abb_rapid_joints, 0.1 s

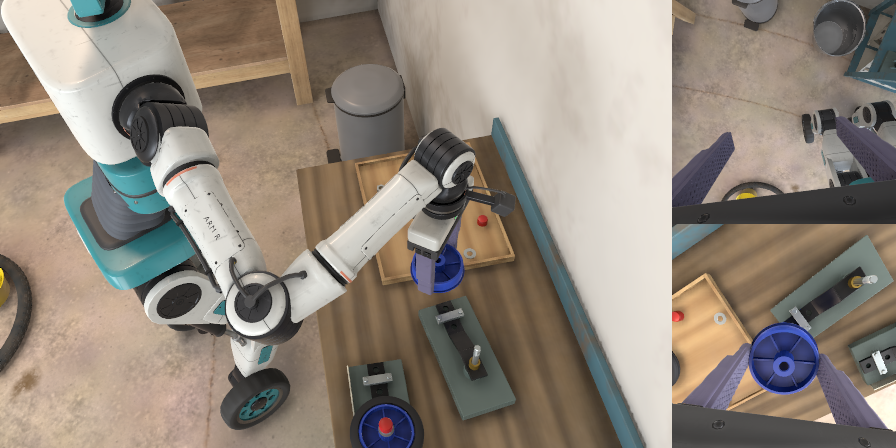R joints -36 75 53 104 -98 108 -113, 308 -553 140, 1 1 -100, -91 -42 -1, 81. L joints -7 120 24 126 -57 85 -137, 319 315 253, 0 0 -100, 0 -100 0, 128. Torso joints 324. Base. Camera -67 -951 994, 27 53 -80, 81 -57 -10
T_ROB_R: MoveAbsJ [-35.6,74.6,52.7,104.0,-98.1,108.1,-113.2], vmax, fine, tool0;
T_ROB_R: g_MoveTo 80.6;
T_ROB_L: MoveAbsJ [-6.8,119.7,24.5,125.8,-56.8,85.1,-137.4], vmax, fine, tool0;
T_ROB_L: g_MoveTo 128.0;
Set_torso [324.2];
Set_base [0.0,0.0,0.0];

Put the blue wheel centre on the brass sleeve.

T_ROB_R: MoveAbsJ [-35.5,73.2,55.6,96.1,-102.4,109.7,-123.5], vmax, fine, tool0;
T_ROB_R: g_MoveTo 70.8;
T_ROB_L: MoveAbsJ [-6.8,119.7,24.5,125.8,-56.8,85.1,-137.3], vmax, fine, tool0;
Set_base [-0.1,0.0,0.0];
